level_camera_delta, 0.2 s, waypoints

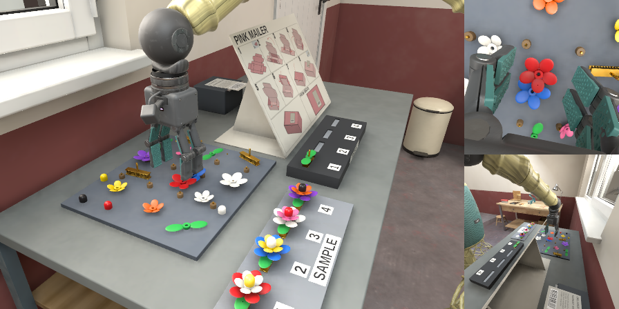R -105 339 594, 0 100 0, -81 0 59, 67. Base. Camera 404, 0 48 88, 100 -1 0

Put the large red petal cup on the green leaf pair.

R502501500500483500500 B500500500
